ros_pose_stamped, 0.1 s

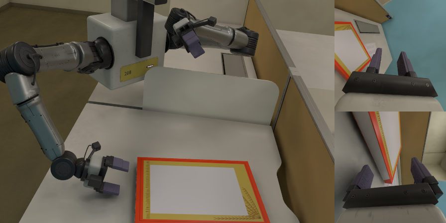R 491 -399 78, 63 73 -26, 17 19 97, 94. L 458 -89 434, 91 -40 -15, -11 -56 82, 41. Base. Camera 1126 -884 838, -58 61 -53, 68 73 9
right_pose: {position: {x: 0.4906, y: -0.3989, z: 0.0777}, orientation: {x: 0.276, y: 0.744, z: 0.572, w: 0.210}}
right_gripper: {position: 0.0935}
left_pose: {position: {x: 0.4579, y: -0.0893, z: 0.4345}, orientation: {x: 0.727, y: 0.214, z: 0.500, w: 0.420}}
left_gripper: {position: 0.0405}
base: {forward: 0.0000, left: 0.0000, turn_left: 0.000}

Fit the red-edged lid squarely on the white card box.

right_pose: {position: {x: 0.4853, y: -0.4057, z: 0.0827}, orientation: {x: 0.276, y: 0.743, z: 0.572, w: 0.209}}
left_pose: {position: {x: 0.4579, y: -0.0891, z: 0.4343}, orientation: {x: 0.726, y: 0.214, z: 0.500, w: 0.420}}
base: {forward: 0.0000, left: 0.0001, turn_left: 0.000}
